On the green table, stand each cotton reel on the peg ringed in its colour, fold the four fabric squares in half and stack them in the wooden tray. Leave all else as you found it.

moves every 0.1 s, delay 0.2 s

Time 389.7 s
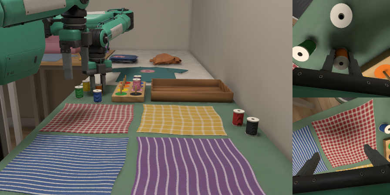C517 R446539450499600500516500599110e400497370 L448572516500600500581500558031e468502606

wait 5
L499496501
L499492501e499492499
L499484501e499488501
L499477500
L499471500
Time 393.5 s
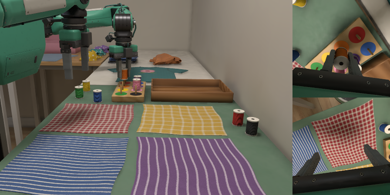C517 R446539450499600500516500599110e400497370 L473559528500600500581501558031e462497621

L499505500
L499504500
L499504501
L499505501e501501498
L499505500e501500498
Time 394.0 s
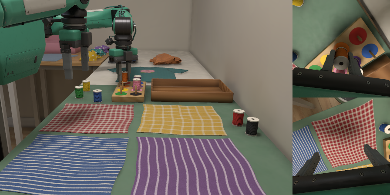C517 R446539450499600500516500599110e400497370 L473562528500600500581501558031e462499621

L499505500
L499505501
L499504501
L499503500
L499502500
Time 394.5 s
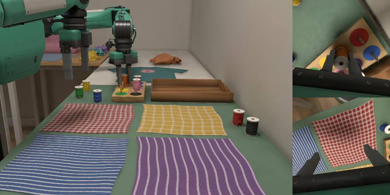C517 R446539450499600500516500599110e400497370 L473565528500600500581501558031e462499621

hold
hold
L499500501500500500517
hold
hold
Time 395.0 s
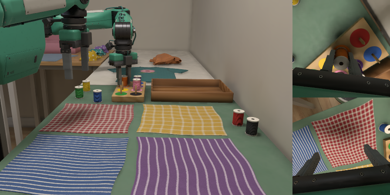C517 R446539450499600500516500599110e400497370 L473566528500600500581500558031e463500620

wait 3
L500497500
L500493500
L499488500
L498483500
L498476501
